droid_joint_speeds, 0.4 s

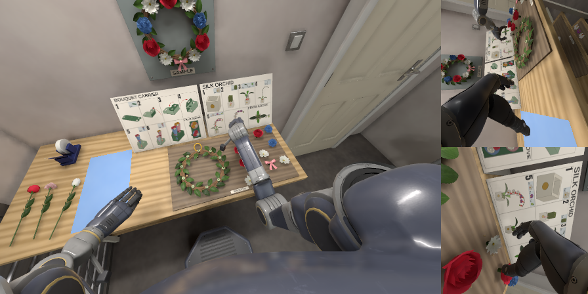R joints 2 19 -7 82 -25 -56 -17, 589 -268 88, 16 -59 -79, 96 27 0, 72, tips 15 3 124, 24 90 125, 6 91 125, -10 40 66, -22 39 60. L joints 13 -31 33 124 70 -72 -123, 324 291 135, 64 24 -73, -44 89 -9, 96, tips 15 12 123, 21 -106 124, 4 -106 125, -13 -107 122, -28 -104 102. Torso joints 708. Base. Head -15 55. Camera 102 -19 709, 55 -15 -82, -26 -97 0

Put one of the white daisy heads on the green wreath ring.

[0.04, 0.01, 0.04, -0.05, 0.18, 0.04, -0.05, 0.24, 0.000, 0.000, 0.000, 0.000, 0.000, 0.000, 0.000, 0.000, 0.000, 0.000, 0.000, 0.000, 0.000, 0.000, 0.000, 0.00, 0.00, 0.00, 0.00, 0.00, 0.00, 0.00, 0.00, 0.000, 0.000, 0.000, 0.000, 0.000, 0.000, 0.000, 0.000, 0.000, 0.000, 0.000, 0.000, 0.000, 0.000, 0.000, 0.000, 0.000, 0.000, 0.000, 0.00, 0.00]
